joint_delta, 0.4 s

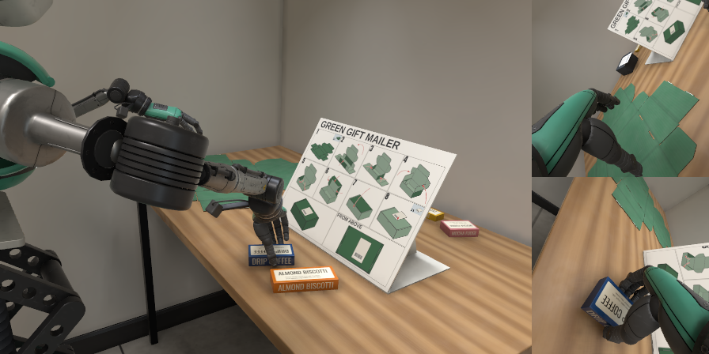R joints 85 65 -103 99 89 -30 -34, 529 -244 797, 20 -12 -97, 49 87 -1, 53, tips 15 5 125, 21 74 125, 4 72 126, -13 72 122, -28 71 110. L joints 25 50 -16 123 44 -62 1, 533 211 951, 37 5 -93, -79 55 -28, 96, tips 15 12 123, 21 -106 124, 4 -106 125, -13 -107 122, -28 -104 102. Torso joints 240. Base. Camera 10 -922 1265, 56 76 -32, 81 -59 1

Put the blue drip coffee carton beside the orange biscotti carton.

R500499499500498500502503t500499500i500502500m500502500r500502500l500502500 B500500500
